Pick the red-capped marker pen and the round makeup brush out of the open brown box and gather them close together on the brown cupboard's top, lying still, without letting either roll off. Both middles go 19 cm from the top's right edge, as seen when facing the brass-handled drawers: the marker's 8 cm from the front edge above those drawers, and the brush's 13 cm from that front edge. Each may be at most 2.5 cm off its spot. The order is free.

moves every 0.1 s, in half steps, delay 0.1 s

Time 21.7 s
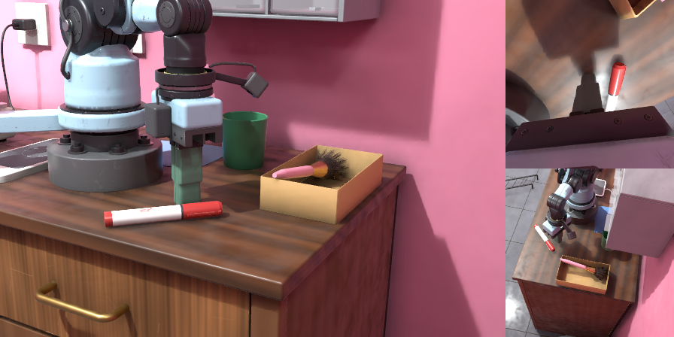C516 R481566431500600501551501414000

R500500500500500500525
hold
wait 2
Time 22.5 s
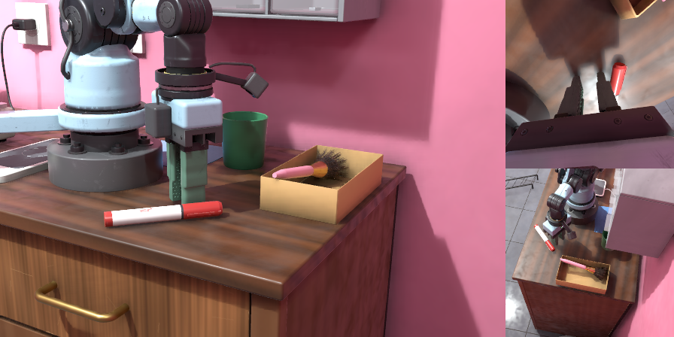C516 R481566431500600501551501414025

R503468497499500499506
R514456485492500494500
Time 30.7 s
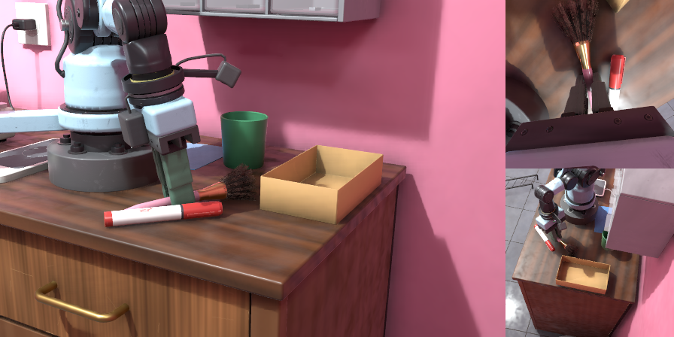C516 R479565430517598512548503412013

hold
R500504500500500500514
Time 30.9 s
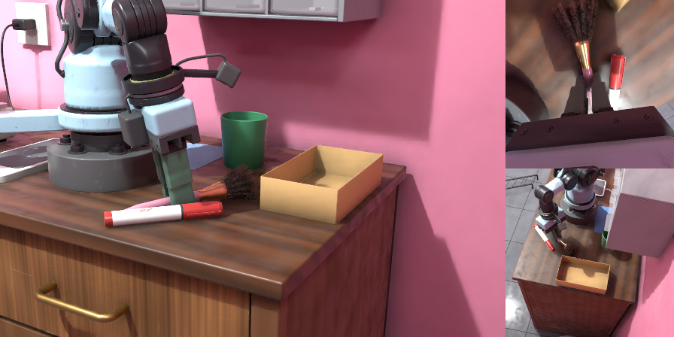C516 R479565430517598513548503412013

R500504500500500500512
hold
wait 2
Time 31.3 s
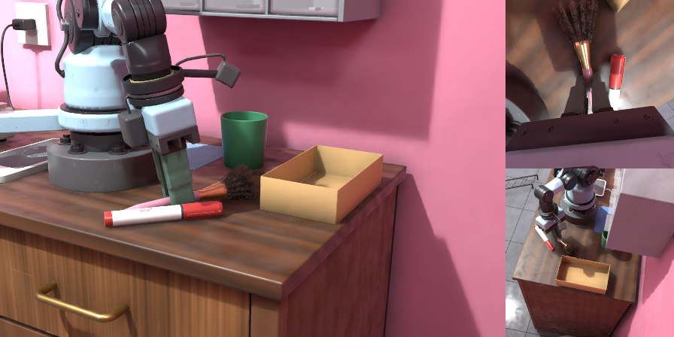C516 R479565430517598513548503412013

hold
R500498500
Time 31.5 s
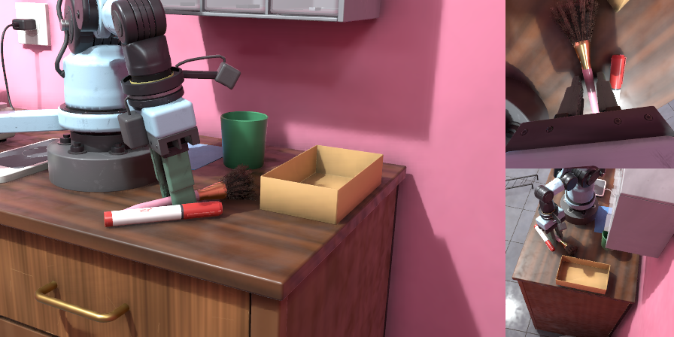C516 R479566430517598512548503412025

R500484500
R501468499499500499506
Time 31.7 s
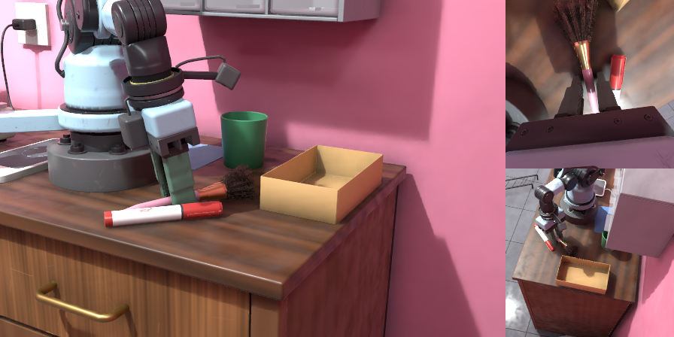C516 R479565430517598512548503412025

R511454488492500494500
R523448472487500488515
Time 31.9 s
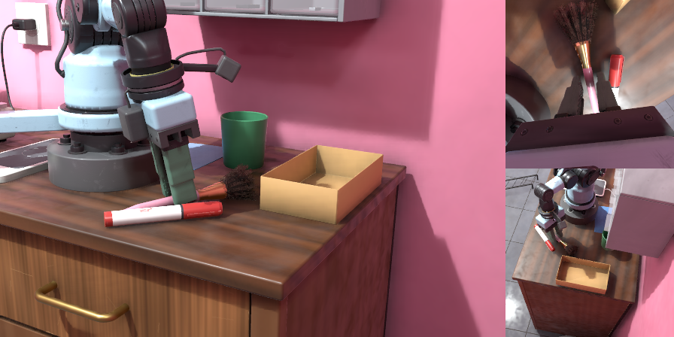C516 R480561430518598512548502412025

R535452458478500482500
R543460449473500478519
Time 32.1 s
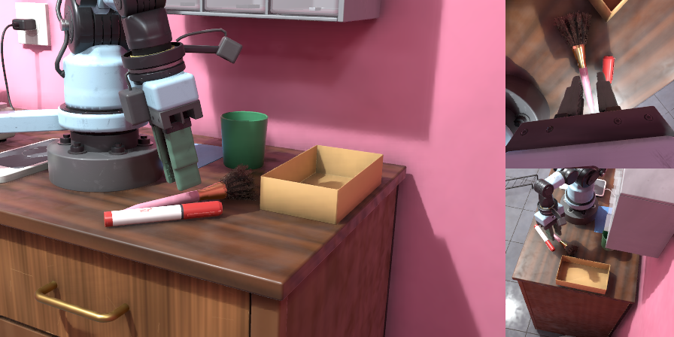C516 R482556427522597506548495412037

R546462446472500477500
R546462446474500477509
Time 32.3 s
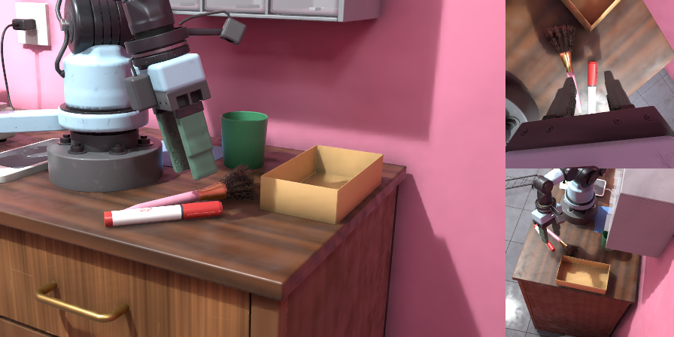C516 R487552421530595496547482414049

R546462446474500477500
R544462447472500477512
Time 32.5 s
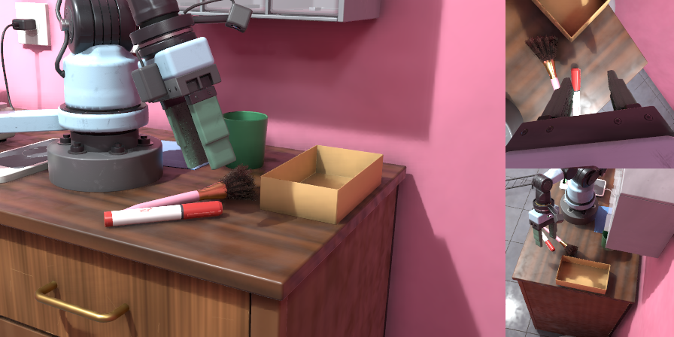C516 R492548416538592488545471416058

R544462447472500477500
R541462450474500477500
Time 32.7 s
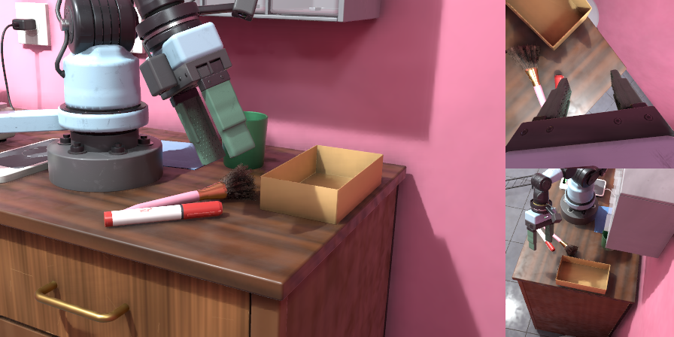C516 R497544410545587479542459419070

R534468460478500482500
R523478472485502486500
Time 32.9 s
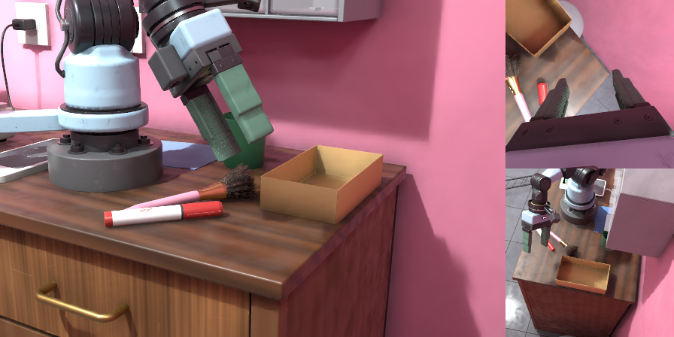C516 R501540405552581472539449423070

R512490487
R503496495497500497500
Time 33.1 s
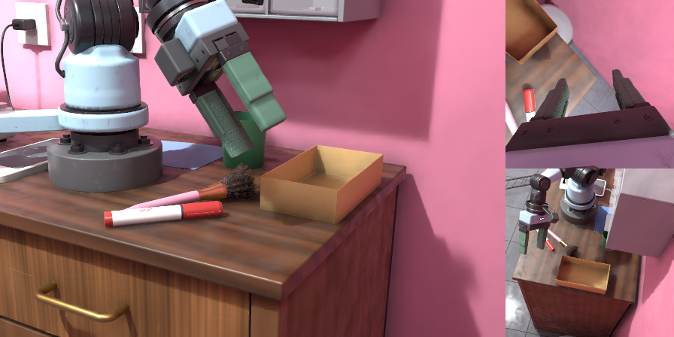C516 R503538403555577468536444425070

hold
hold
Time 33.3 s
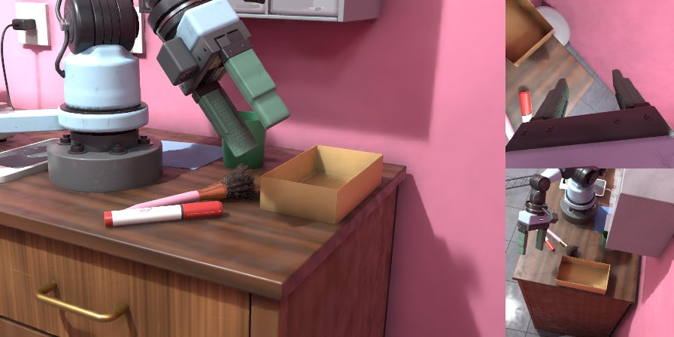C516 R503538402555577468536443426070

hold
hold
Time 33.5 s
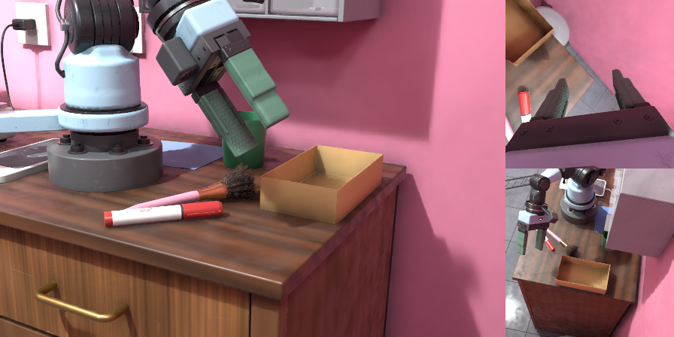C516 R503538402555577468536443426070

hold
hold
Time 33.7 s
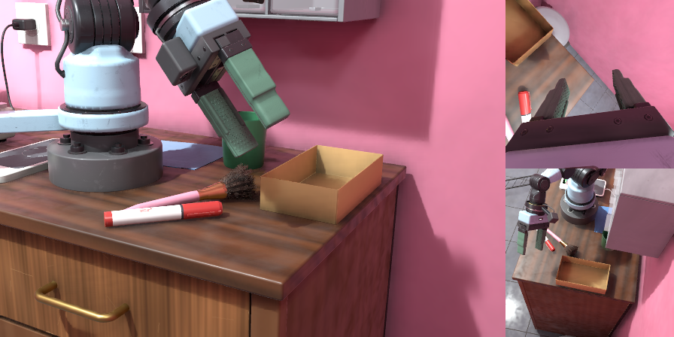C516 R503538402555577468536443426070

hold
hold
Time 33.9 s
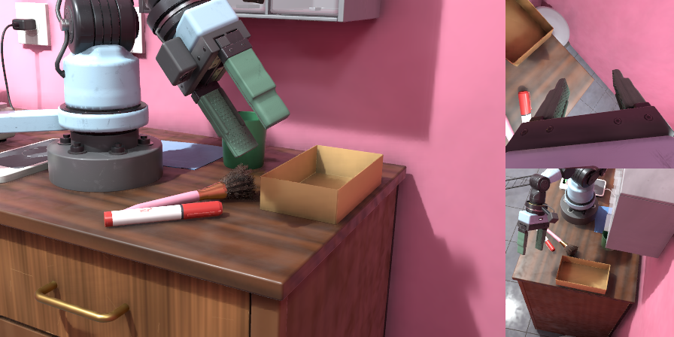C516 R503538402555577468536443426070

hold
hold
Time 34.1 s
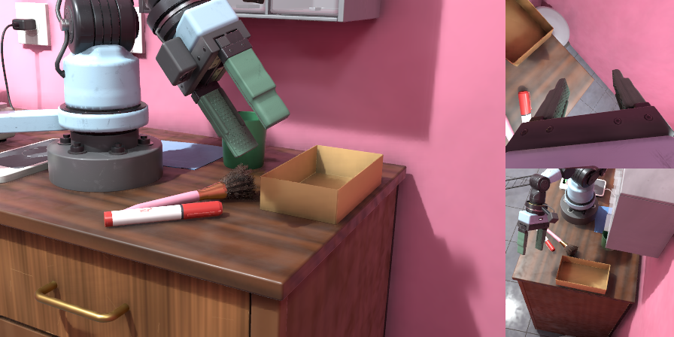C516 R503538402555577468536443426070

done
